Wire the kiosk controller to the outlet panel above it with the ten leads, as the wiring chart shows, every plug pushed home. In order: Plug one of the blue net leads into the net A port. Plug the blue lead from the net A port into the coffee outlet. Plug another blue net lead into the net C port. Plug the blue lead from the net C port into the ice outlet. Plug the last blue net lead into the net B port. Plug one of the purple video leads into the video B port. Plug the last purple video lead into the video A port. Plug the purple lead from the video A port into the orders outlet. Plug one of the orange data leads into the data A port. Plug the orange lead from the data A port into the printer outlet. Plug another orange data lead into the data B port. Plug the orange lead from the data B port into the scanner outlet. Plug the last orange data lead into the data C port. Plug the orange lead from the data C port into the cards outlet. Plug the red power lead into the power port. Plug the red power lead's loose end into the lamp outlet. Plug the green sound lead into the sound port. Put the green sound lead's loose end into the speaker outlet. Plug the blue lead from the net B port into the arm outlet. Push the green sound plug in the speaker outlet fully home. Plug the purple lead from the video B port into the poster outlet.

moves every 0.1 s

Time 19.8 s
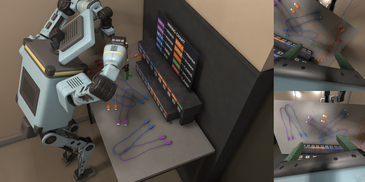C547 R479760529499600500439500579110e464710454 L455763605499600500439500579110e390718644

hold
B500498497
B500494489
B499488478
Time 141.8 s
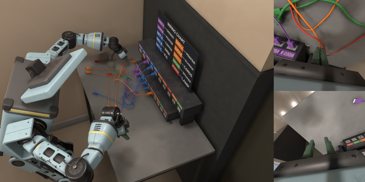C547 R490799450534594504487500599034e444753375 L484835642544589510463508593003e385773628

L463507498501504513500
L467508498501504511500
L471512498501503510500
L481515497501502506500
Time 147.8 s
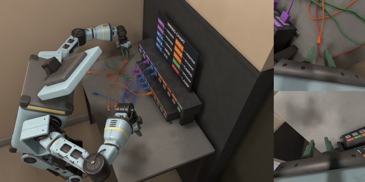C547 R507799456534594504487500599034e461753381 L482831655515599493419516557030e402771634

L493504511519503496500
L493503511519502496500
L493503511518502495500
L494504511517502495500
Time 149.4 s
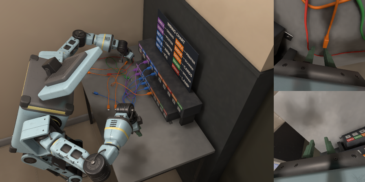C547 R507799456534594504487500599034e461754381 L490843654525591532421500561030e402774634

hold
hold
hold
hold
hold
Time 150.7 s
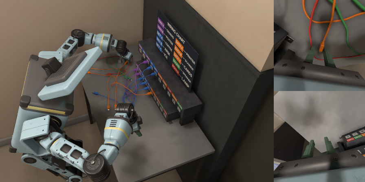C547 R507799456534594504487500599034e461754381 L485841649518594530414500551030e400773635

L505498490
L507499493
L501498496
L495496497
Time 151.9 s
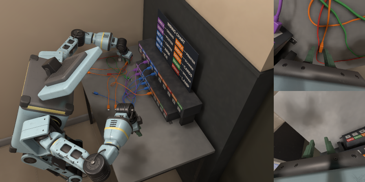C547 R507799456534594504487500599034e461754381 L484840647516597519414504551030e400773635

L499501504489501501500
L499501504490500501500
L500502503490500501500
L500503503489500501500
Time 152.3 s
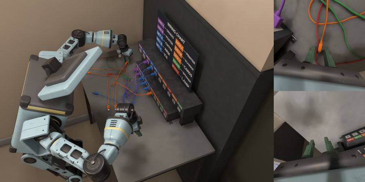C547 R507799456534594504487500599034e461754381 L484841648515599503414511550030e401774634

L501503502489500501500
L501503502490499501500
L501503503490499500500
L501503503490499500500
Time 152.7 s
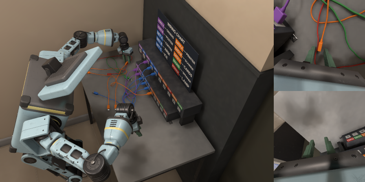C547 R507799456534594504487500599034e461754381 L485842650514598487414519547030e404775633

L501503503490499501500
L501502502491499501500
L501501501e507499497
L501502501499500500500
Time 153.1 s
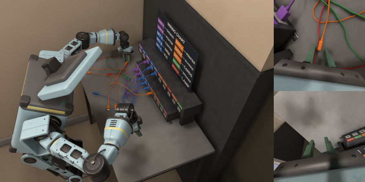C547 R507798456534594504487500599034e461753381 L485842650513597478413522544030e408776631

hold
hold
L500502500500500500470
hold
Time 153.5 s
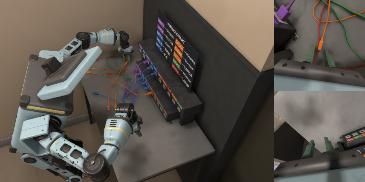C547 R507799456534594504487500599034e461753381 L485842650513596477413522544024e409776631

hold
hold
hold
hold
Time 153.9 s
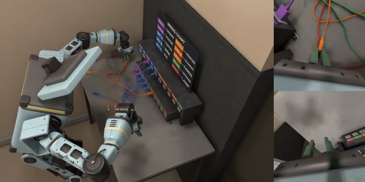C547 R507799456534594504487500599034e461753381 L485843650513596477413522544010e409776631

hold
hold
R500500500500500500496 L499489500
L499477499
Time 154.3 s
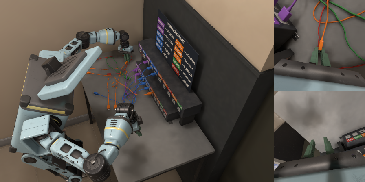C547 R507799456534594504487500599030e461753381 L485840650514596477413522544010e408776632

L498466492500502499500
L497462482499504497500
L494469469497507495500
L493478458496510494500
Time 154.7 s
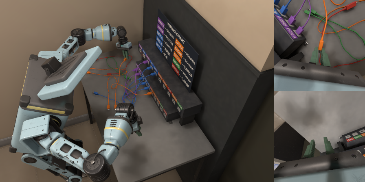C547 R507799456534594504487500599030e461753381 L483826640517595474418528550010e401771634

L497479453495511493500
L502477453494512493500
L506474454494512493500e498494501
L508473455493512493500e502493500
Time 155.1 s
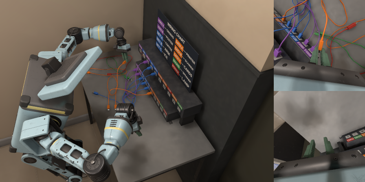C547 R507799456534594504487500599030e461753381 L484815620521591464431540560010e395769636

L506476453493512493500
L504481451493513493500
L501488448492513494500
L500494447492513494500
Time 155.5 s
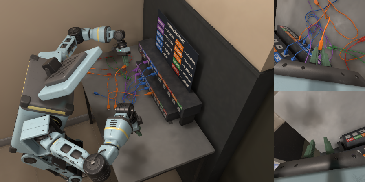C547 R507799456534594504487500599030e461754381 L485808598522584450448553567010e397769635

L499499447491513494500
L499502448491513495500
L499502449491513496500
L499500453492512496500e513504496
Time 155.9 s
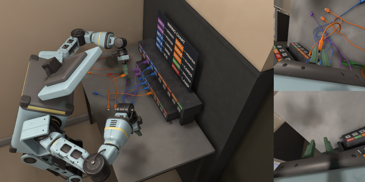C547 R507799456534594504487500599030e461754381 L485809575516575436466565568010e402771634

L499500463493509497500e512501496
R499500502 L499499474495506498500
R496500512503499501500 L499500487497503499500
R493499524506498502500
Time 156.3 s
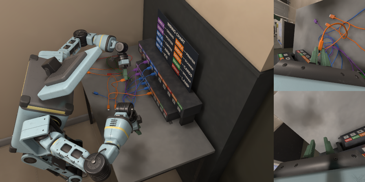C547 R506798459533594507487497599030e462753382 L484808566513570430473570566010e406772633

R489499537508497502500
R485498547511496503500
R484497552512495503500e513502522 L500500500
R484498553512495503500e513502524
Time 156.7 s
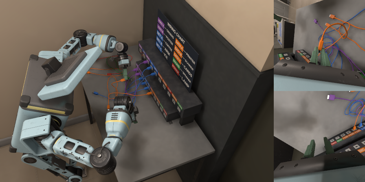C547 R499798480528593524481481596030e467755390 L484808566513570430473570566010e406772633

R483497553513496503500e512503523
R483497553513496503500
R483497553513495503500
R484496552513496503500
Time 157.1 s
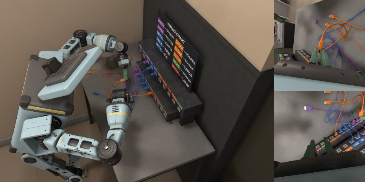C547 R492796503522588543476462589030e472757401 L484808566513570430473570566010e406772633

R484497552513496504500e509507528
R483497553513496504500
R483496553513496503500
R483497552513496503500
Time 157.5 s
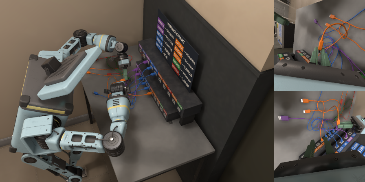C547 R484795526514579560474445579030e476761415 L484808566513570430472570566010e406772633

R483496552513496503500
R484497551513497503500e504513533
R488504549510497502500e502512533
R492511545508498502500e500515533
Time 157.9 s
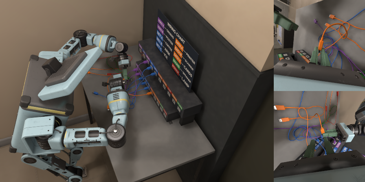C547 R478795548507569572473431568030e478767430 L484808566513570430473570566010e406773633

R497513533
R500514521
R501508510
R501503502
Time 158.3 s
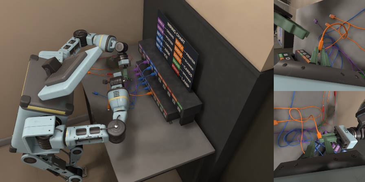C547 R478800556507567574474429566030e477771438 L484808566513570430473570566010e406772633

R501501499
hold
hold
hold
R500506506500499500500
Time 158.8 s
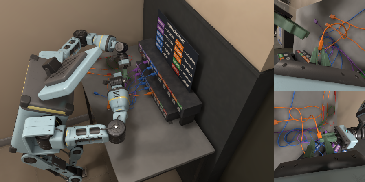C547 R478800557507567574474429566030e477771438 L484808566513570430473570566010e406772633

R501512513500498499500
R501516517500498499500
R501515517
R501513514500499500500
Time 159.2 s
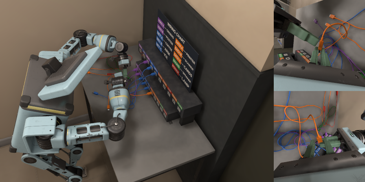C547 R478806564505567574471430565030e476775444 L484808566513570430473570566010e406772633

R501510511
R501506506
R500502502
R500500500
hold
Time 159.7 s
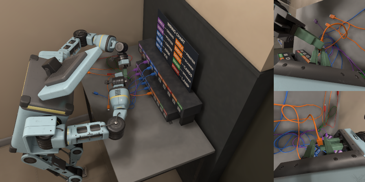C547 R478809566505567574471430565030e475777447 L484808566513570430473570566010e406772633

R500500500500500500470
hold
hold
hold
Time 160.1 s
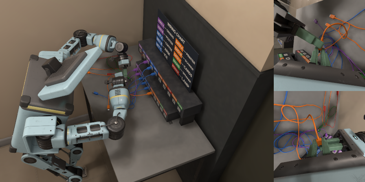C547 R478808566505567574471430565016e475777447 L484808566513570430473570566010e406772633

hold
hold
L500500501500501500515
L500500501500501500513
L500500500
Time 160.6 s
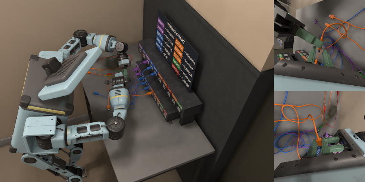C547 R478809566505567574471430565016e475777447 L484808566513570430473570566023e406773633

hold
L499496503
L498489510
L497482519501500500500
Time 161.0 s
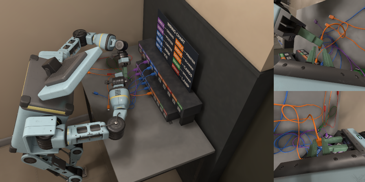C547 R478809566505567574471430565016e475777447 L484805569512570430473570566023e405772633

L494476528503500500500
L492478534509502501500
L489486538519506503500
R500500500 L488495539527508504500e506485498
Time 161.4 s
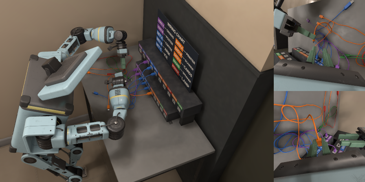C547 R478809566505567574471430565016e475777447 L480797585507583445476555580023e403768634

L489501537531508503500e508485497
L490503535531508502500e508490497
L490503533530507502500e505492498
L492502529526505502500e502494499
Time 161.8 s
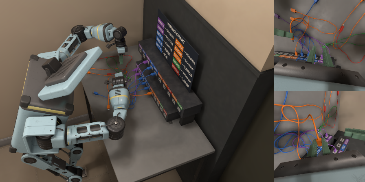C547 R478809566505567574471430565016e475777447 L475798599501599485485515598023e405763633

L494500522520504501500e502495499
L497501512512503500500
L499501505
hold
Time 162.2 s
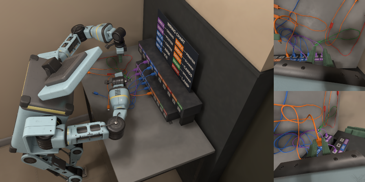C547 R478809566505567574471430565016e475777447 L474799604500600500488500599023e405762633

hold
hold
R500497500
R500495500
hold
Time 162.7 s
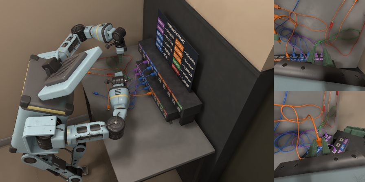C547 R478807566505567574471430565016e475776447 L474799604500600500488500599023e405762633

hold
hold
B504501500
B515505500
B528509500
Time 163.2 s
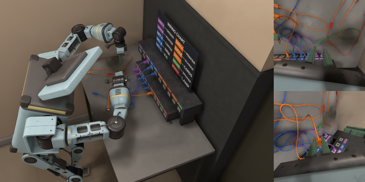C547 R479807566505567574471430565016e478776449 L475798604501600500488500599023e407762634

B533510500
L504503502500500501500 B527508500
B512504500
hold
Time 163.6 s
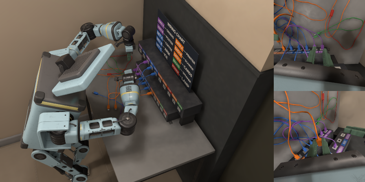C547 R493808572504567574472430565016e488776453 L489800610499600500488500599023e418762639

hold
hold
hold
hold
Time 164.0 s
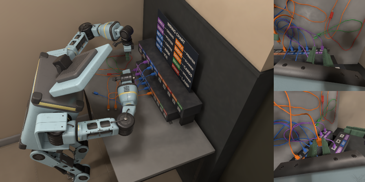C547 R491807572505567574471430565016e487776453 L487799610500600500488500599023e417762638

hold
hold
hold
hold
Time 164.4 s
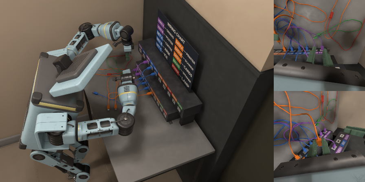C547 R490807571505567574471430565016e488776453 L486799610500600500488500599023e417762638

R507500489497500499500
R514499477493501498500
R523498467489501497500
R529499462486500497500
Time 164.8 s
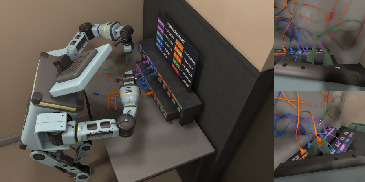C547 R496807563508573568470437572016e489773448 L487799610500600500488500599023e417762638

R533498459485499496500e503480483
R534497459485499496500e502479485
R535497458485500495500
R534499457485500495500
